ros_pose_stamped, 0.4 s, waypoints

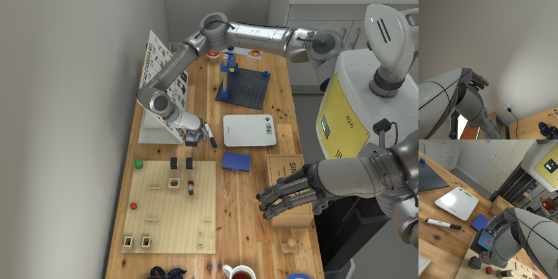R 513 -248 172, 0 0 -100, -97 23 0, 39, tips 14 22 134, 26 77 135, 7 77 135, -11 46 60. L 385 288 659, 49 3 -87, -87 -1 -49, 104, tips 9 10 133, 25 -112 135, 6 -113 135, -11 -113 131. Base. Camera 571 541 1229, -9 -58 -81, -99 16 0
right_pose: {position: {x: 0.5127, y: -0.2476, z: 0.1720}, orientation: {x: -0.619, y: 0.786, z: -0.002, w: 0.001}}
right_gripper: {position: 0.0390}
right_thumb: {thumb_x: 0.0139, thumb_y: 0.0218, thumb_z: 0.1339}
right_index: {index_x: 0.0257, index_y: 0.0770, index_z: 0.1354}
right_middle: {middle_x: 0.0072, middle_y: 0.0771, middle_z: 0.1353}
right_ring: {ring_x: -0.0111, ring_y: 0.0462, ring_z: 0.0600}
left_pose: {position: {x: 0.3847, y: 0.2877, z: 0.6588}, orientation: {x: -0.691, y: 0.677, z: -0.169, w: 0.188}}
left_gripper: {position: 0.1037}
left_thumb: {thumb_x: 0.0088, thumb_y: 0.0100, thumb_z: 0.1331}
left_index: {index_x: 0.0249, index_y: -0.1124, index_z: 0.1348}
left_middle: {middle_x: 0.0065, middle_y: -0.1126, middle_z: 0.1353}
left_ring: {ring_x: -0.0113, ring_y: -0.1132, ring_z: 0.1313}
base: {forward: 0.0000, left: 0.0000, turn_left: 0.000}

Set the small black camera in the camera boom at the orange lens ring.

right_pose: {position: {x: 0.4172, y: -0.3559, z: 0.2271}, orientation: {x: -0.595, y: 0.804, z: 0.008, w: -0.008}}
right_gripper: {position: 0.0243}
right_thumb: {thumb_x: 0.0159, thumb_y: 0.0532, thumb_z: 0.1247}
right_index: {index_x: 0.0238, index_y: 0.0605, index_z: 0.1314}
right_middle: {middle_x: 0.0059, middle_y: 0.0616, middle_z: 0.1292}
right_ring: {ring_x: -0.0114, ring_y: 0.0454, ring_z: 0.0607}
left_pose: {position: {x: 0.3842, y: 0.2875, z: 0.6589}, orientation: {x: -0.691, y: 0.677, z: -0.169, w: 0.189}}
